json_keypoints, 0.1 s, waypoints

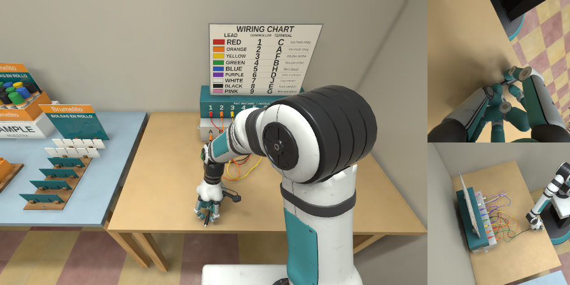R 363 205 850, -31 9 -95, -5 99 11, 27, tips 0 25 107, 27 -9 147, 17 23 146, 4 -11 124, 24 9 78. Base. Head 0 45. Camera 23 188 1557, 71 0 -71, 0 -100 0
{"arm": {"points": [401.1, 194.5, 963.7, 364.6, 181.4, 847.7, 362.3, 228.1, 852.7], "thumb": [0.0, 24.6, 106.6], "index": [27.0, -8.6, 146.8], "middle": [16.9, 22.6, 146.4], "ring": [4.2, -11.1, 123.9], "little": [23.6, 9.3, 78.4]}, "base": [0.0, 0.0, 0.000], "head": [0.001, 0.785]}

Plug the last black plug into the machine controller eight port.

{"arm": {"points": [396.9, 196.5, 963.7, 360.8, 179.8, 847.3, 358.1, 233.7, 853.1], "thumb": [0.0, 27.8, 100.1], "index": [27.6, -9.3, 147.0], "middle": [17.0, 22.7, 146.3], "ring": [12.6, -16.4, 111.7], "little": [21.1, 6.9, 91.7]}, "head": [-0.007, 0.791]}
